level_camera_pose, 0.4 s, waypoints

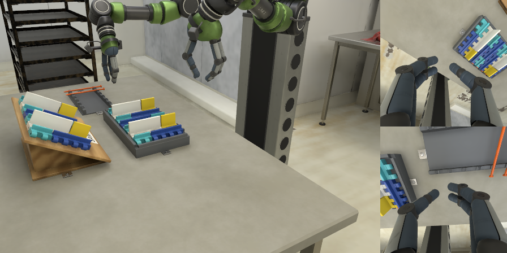R -286 372 1219, 1 100 -1, -50 1 87, 16, tips 0 -17 146, 12 16 147, -12 16 146. L 37 251 865, 0 100 0, -88 0 47, 22, tips 0 20 145, 12 -19 147, -12 -19 147. Base. Camera 482, 0 42 91, 100 -1 0
R429593555501600499450501587016t500500500i500500500m500500500 L509563466500600500412500547022t500500500i500500500m500500500 B500500500

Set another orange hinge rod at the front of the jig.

R404597575500600500450500587016m500499500
